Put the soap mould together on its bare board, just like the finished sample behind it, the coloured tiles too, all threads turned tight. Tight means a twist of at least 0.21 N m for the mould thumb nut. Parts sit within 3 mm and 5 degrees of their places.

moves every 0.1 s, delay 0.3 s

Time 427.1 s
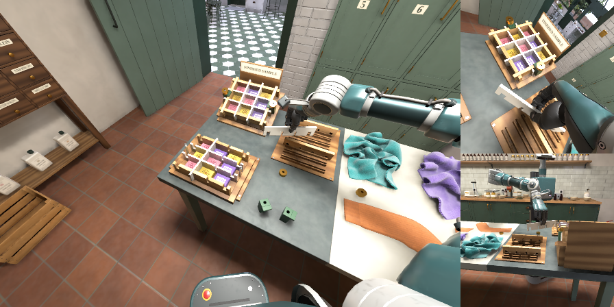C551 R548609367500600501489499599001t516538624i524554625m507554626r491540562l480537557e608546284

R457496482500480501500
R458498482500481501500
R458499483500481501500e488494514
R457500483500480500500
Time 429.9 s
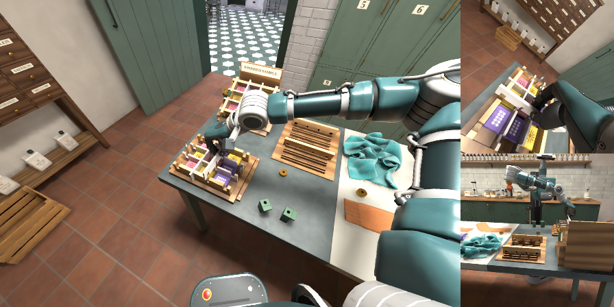C551 R486615343502600503410501543001t516538624i524554625m507554626r491540562l480537557e583543308

R499513499
R499512499
R500512499
R499511499
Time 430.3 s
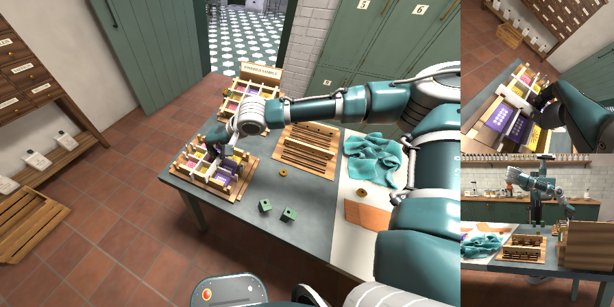C551 R486620342503600503409501543001t516538624i524554625m507554626r491540562l480537557e582544309

R499510499
R499509499
R500507499
R499506499
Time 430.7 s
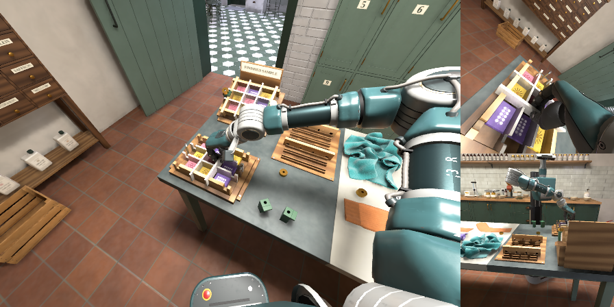C551 R486625342503600503410501543001t516538624i524554625m507554626r491540562l480537557e582547310

R499503499
R499502499
hold
hold
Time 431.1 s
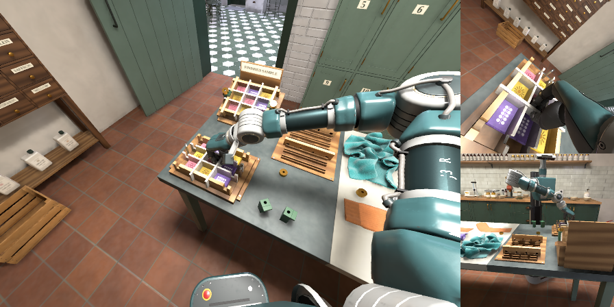C551 R486627343503600504410501543001t516538624i524554625m507554626r491540562l480537557e581549311

Rt501507498i499497499m499496498l500499501
R499499499t500499500i500499500m500499500l500500501
Ri500501500m500501500l500501500
Rt500499500i500502500m500502500l500501499
Rt500499500i500503500m500503500
R499497499t500498500i500503500m500503500
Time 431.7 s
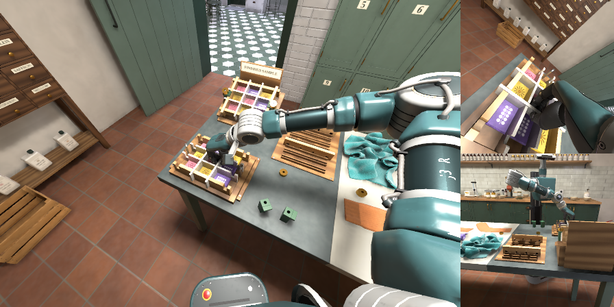C551 R486627343503600503410501543004t516535625i524555625m507555626r491540562l480537557e581549311

R500488498t500492500i500508500m500510499r500500502l500500501
R501478498500501500500t500493500l500501502e505487495
R508471498500504500500t500496500i500506500m499507499e512484490
R517471496500508500500m499502500r500500502l500501502e518485485
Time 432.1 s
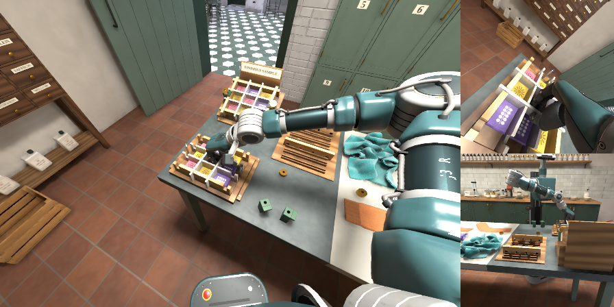C551 R486624342503600504410501543014t516531625i524560625m507561626r491540562l479538557e582548310

R529474495500513500500e527489478
R537480495499517501500r499500502e531493473
R542488496499519501500
R543494496500519500500
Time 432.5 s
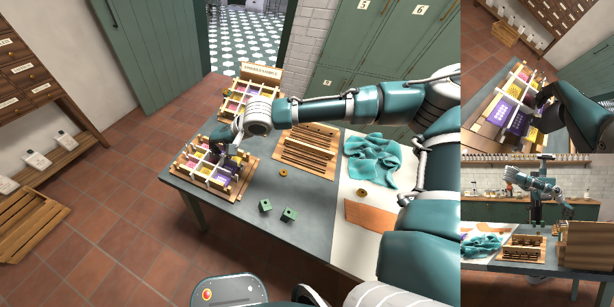C551 R493614342503600503414501552021t516529625i524565625m506565625r491540564l479539559e589542304

R542498497500519499500r500500501
R541499499500520499500
R541501501500520500500
R542502501500519500500
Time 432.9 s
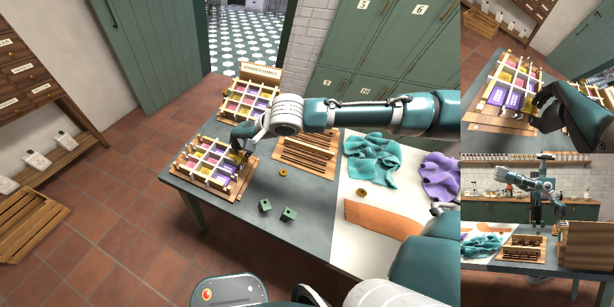C551 R510611341502600502431500572021t516529625i524565625m506565625r490540565l479539559e602543292

R542502503499519500500e520508471
R541502504499519500500e515506474
R540503506500519500500
R540504506500520499500
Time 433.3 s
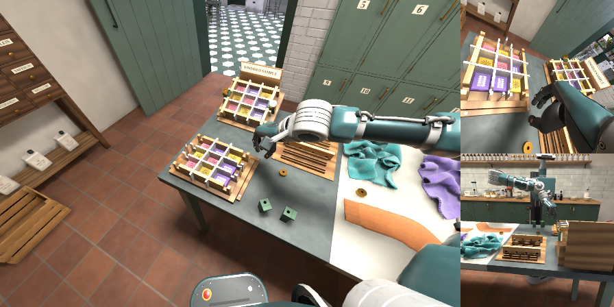C551 R528611342502600501453500588021t516529625i524565625m506565625r490540566l479539559e610548281

R540504508500520499500
R540505509500519500500
R541506510500519500500
R541506511501519500500
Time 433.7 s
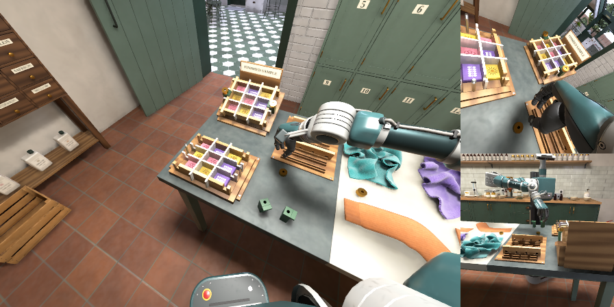C551 R547613346501600500483501599021t516529625i524565625m506565625r490540566l479539559e615551272

R540506513501520500500
R539507514500520499500
R539508515500519499500e500499499
R538508517501519500500
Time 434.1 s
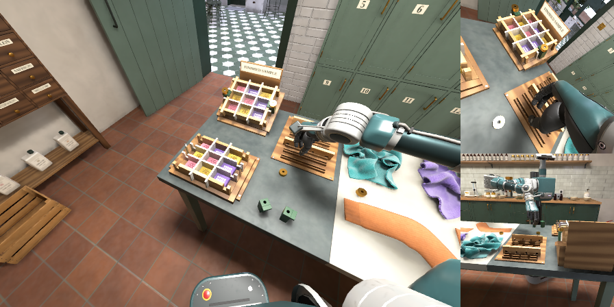C551 R563616351500600500510500599021t516529625i524565625m506565625r490540566l479539559e617554266

R535507516501518500500
R531509514500516500500
R523510511500511499500
R514510507501507499500
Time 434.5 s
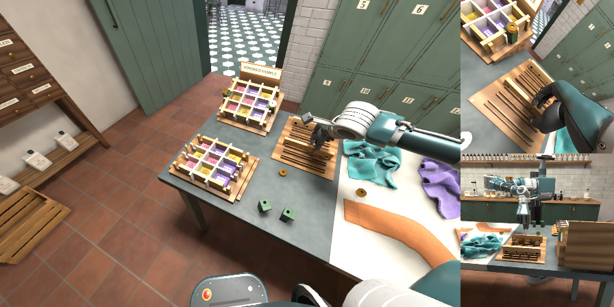C551 R577619357500600500533500595021t516529625i524565625m506565625r490540566l479539559e617554267

R506507503501504499500
R502503500
R500501499
R499500499500500500500
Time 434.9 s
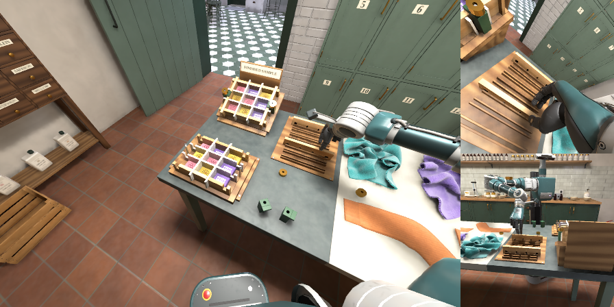C551 R584623361500600500544500590021t516529625i524565625m506565625r490540566l479539559e616554269

hold
hold
hold
R501504498
R502509497
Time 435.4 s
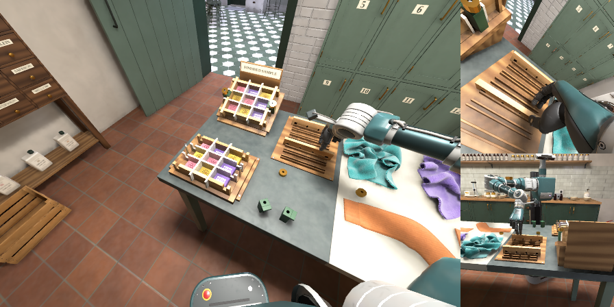C551 R584624361500600500544500590021t516529625i524565625m506565625r490540566l479539559e616554269

R502513497
R500514498
R499512499
R499507499
R499502499
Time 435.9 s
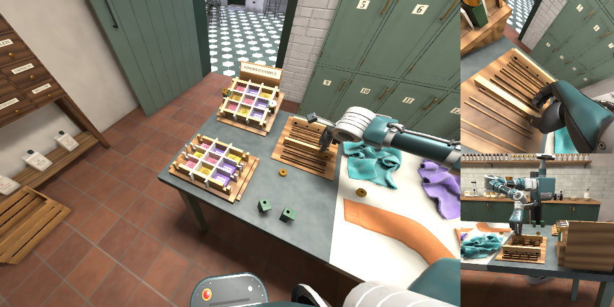C551 R585627360500600500544500590021t516529625i524565625m506565625r490540566l479539559e616555269

hold
hold
R499500499t499503500i500498500m500497500
Rt499506500i500495500m500495500
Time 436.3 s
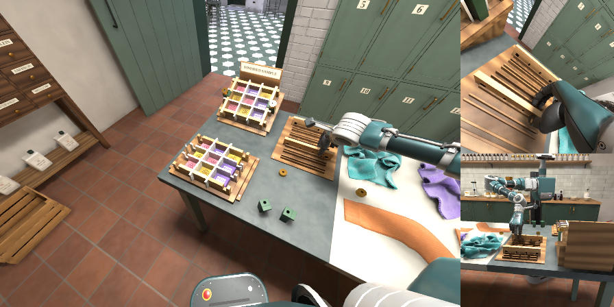C551 R585630360500600500544500590021t516529625i524565625m506565625r490540566l479539559e616556270

Rm500495500
Rt500505500i500495500m500495500
Rt500505500i500495500m500495500
Rt500501500i500495500m500495500
Rt501506498i499498499m500498499
